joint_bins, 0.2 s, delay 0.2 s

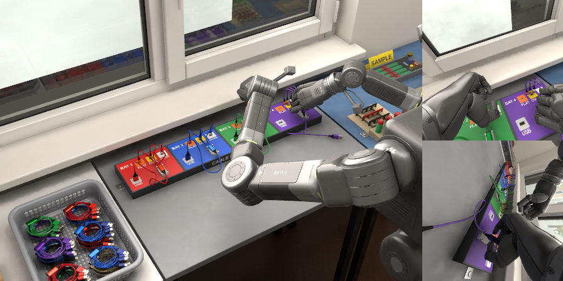R joints 44 24 -40 89 52 -58 -59, 589 -82 50, 54 -5 -84, 11 99 1, 10, tips 18 30 107, 17 65 108, 7 43 74, -10 40 66, -22 39 60. L joints 58 23 -53 83 35 -56 55, 639 42 106, 12 -41 -90, -99 1 -14, 6, tips 17 -32 106, 18 -63 108, 6 -44 74, -10 -40 66, -21 -39 60. Torso joints 243. Base. Camera -456 890 1160, 64 -39 -67, -52 -86 0

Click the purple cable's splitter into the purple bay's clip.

128 128 128 128 128 128 128 2 128 128 128 129 124 128 128 128 128 128 128 128 128 128 128 128 128 128 128 128 128 128 17 128 128 128 128 128 128 128 128 128 128 128 128 128 128 128 128 128 128 128
